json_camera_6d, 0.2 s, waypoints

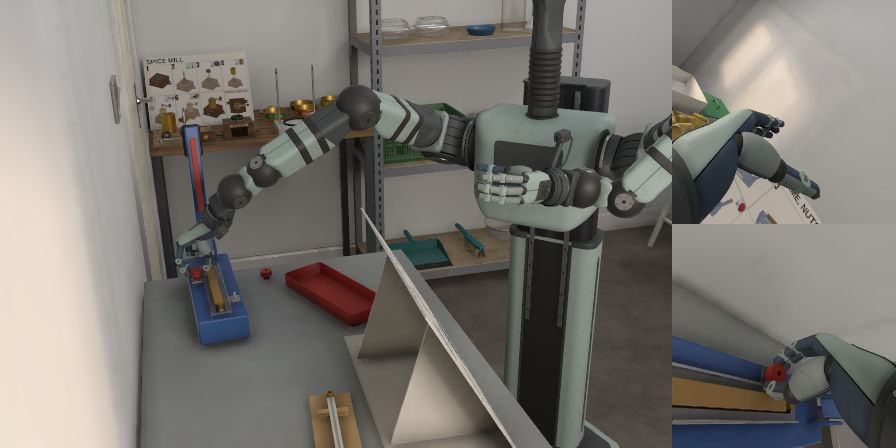R -293 97 1595, 3 92 38, -97 -6 22, 21, tips 13 21 104, 20 55 105, 5 54 105, -9 34 55. L 240 -82 1250, -97 -20 12, 18 -28 94, 81, tips 13 10 103, 18 -89 104, 3 -89 105, -11 -90 102. Base. Camera 755, -4 -93 -37
{"right": {"position": [-0.293, 0.097, 1.595], "rotation": [-0.223, 0.377, -0.899, -0.974, -0.057, 0.218], "gripper": 0.021, "thumb": [0.013, 0.021, 0.104], "index": [0.020, 0.055, 0.105], "middle": [0.005, 0.054, 0.105], "ring": [-0.009, 0.034, 0.055]}, "left": {"position": [0.240, -0.082, 1.250], "rotation": [0.151, -0.941, -0.304, 0.175, -0.277, 0.945], "gripper": 0.081, "thumb": [0.013, 0.010, 0.103], "index": [0.018, -0.089, 0.104], "middle": [0.003, -0.089, 0.105], "ring": [-0.011, -0.090, 0.102]}, "base": [0.000, 0.000, 0.000]}

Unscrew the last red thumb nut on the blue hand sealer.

{"right": {"position": [-0.293, 0.097, 1.595], "rotation": [0.465, 0.315, -0.827, -0.885, 0.201, -0.420], "gripper": 0.004, "thumb": [0.014, 0.043, 0.097], "index": [0.018, 0.045, 0.102], "middle": [0.005, 0.044, 0.101], "ring": [-0.009, 0.034, 0.053]}, "left": {"position": [0.239, -0.082, 1.250], "rotation": [0.152, -0.941, -0.304, 0.175, -0.277, 0.945], "gripper": 0.081, "thumb": [0.013, 0.010, 0.103], "index": [0.018, -0.089, 0.104], "middle": [0.003, -0.089, 0.105], "ring": [-0.011, -0.090, 0.102]}, "base": [0.000, 0.000, 0.000]}
